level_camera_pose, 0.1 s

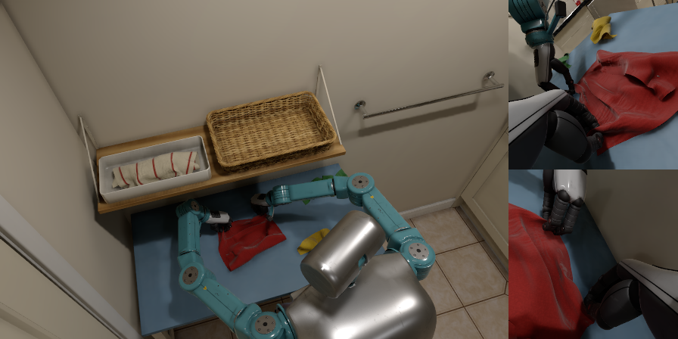R -20 1373 836, 4 100 -3, -78 5 62, 0, tips 15 49 118, 20 55 123, 4 55 122. L -178 1374 759, -1 100 0, -93 -1 -37, 0, tips 16 -44 119, 20 -58 122, 4 -60 123. Base. Camera 1386, -3 79 61, 100 3 0
R495843459504600497422505562000t500500500i500500500m500500500 L456843440499600500407499463000t500500500i500500500m500500500 B500500500

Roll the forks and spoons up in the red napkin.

R495845459505600497422506562000t501498502i500495500m500501501 L456845440499600500407499463003t500503502i500500501m500500501
